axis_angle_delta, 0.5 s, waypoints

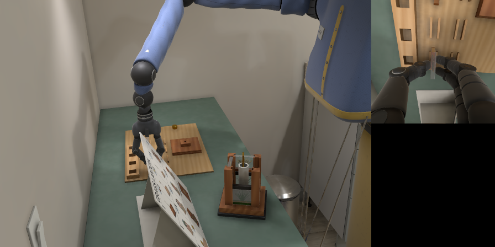R 802 -105 71, 0 0 -100, -100 -6 0, 7, tips 0 -15 177, 15 14 178, -15 15 178. Base. Camera 707 1293 850, -4 -91 -41, -100 7 -6

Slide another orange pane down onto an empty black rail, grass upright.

position: -2.7 2.5 4.9; rotation: -0.12 -0.11 0.99 2.6; gripper: 0.0; thumb: 0.0 1.5 -0.6; index: 0.0 -1.3 -0.5; middle: 0.0 -1.1 -0.4
base: 0.0 0.0 0.0
